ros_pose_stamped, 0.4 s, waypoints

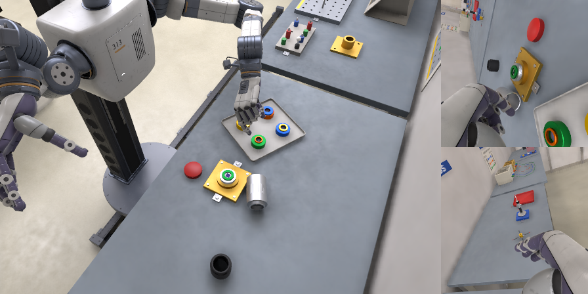R 397 -484 411, 81 -12 -57, -20 -98 -7, 96, tips 15 -12 123, 21 106 124, 4 106 125, -13 107 122, -28 104 102. L 547 32 95, 56 -6 -82, 11 99 0, 44, tips 15 -6 124, 15 -87 126, 6 -44 74, -10 -40 66, -22 -39 60. Base. Camera 758 -588 842, -28 52 -80, 88 47 0
right_pose: {position: {x: 0.3967, y: -0.4839, z: 0.4108}, orientation: {x: 0.880, y: -0.103, z: 0.463, w: 0.015}}
right_gripper: {position: 0.0960}
right_thumb: {thumb_x: 0.0149, thumb_y: -0.0120, thumb_z: 0.1231}
right_index: {index_x: 0.0211, index_y: 0.1056, index_z: 0.1242}
right_middle: {middle_x: 0.0039, middle_y: 0.1063, middle_z: 0.1253}
right_ring: {ring_x: -0.0126, ring_y: 0.1067, ring_z: 0.1216}
right_little: {little_x: -0.0281, little_y: 0.1044, little_z: 0.1022}
left_pose: {position: {x: 0.5470, y: 0.0320, z: 0.0953}, orientation: {x: 0.055, y: 0.953, z: -0.016, w: 0.297}}
left_gripper: {position: 0.0440}
left_thumb: {thumb_x: 0.0153, thumb_y: -0.0065, thumb_z: 0.1242}
left_index: {index_x: 0.0148, index_y: -0.0874, index_z: 0.1256}
left_middle: {middle_x: 0.0060, middle_y: -0.0436, middle_z: 0.0743}
left_ring: {ring_x: -0.0097, ring_y: -0.0403, ring_z: 0.0660}
left_little: {little_x: -0.0217, little_y: -0.0394, little_z: 0.0596}
base: {forward: 0.0000, left: 0.0000, turn_left: 0.000}

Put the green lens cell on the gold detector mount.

right_pose: {position: {x: 0.3966, y: -0.4839, z: 0.4108}, orientation: {x: 0.880, y: -0.103, z: 0.463, w: 0.015}}
left_pose: {position: {x: 0.5629, y: 0.0294, z: 0.0209}, orientation: {x: 0.054, y: 0.953, z: -0.017, w: 0.296}}
left_gripper: {position: 0.0441}
left_thumb: {thumb_x: 0.0153, thumb_y: -0.0064, thumb_z: 0.1242}
left_index: {index_x: 0.0155, index_y: -0.0871, index_z: 0.1255}
left_middle: {middle_x: 0.0060, middle_y: -0.0436, middle_z: 0.0747}
left_ring: {ring_x: -0.0097, ring_y: -0.0403, ring_z: 0.0661}
left_little: {little_x: -0.0215, little_y: -0.0394, little_z: 0.0597}
base: {forward: 0.0000, left: -0.0001, turn_left: 0.000}
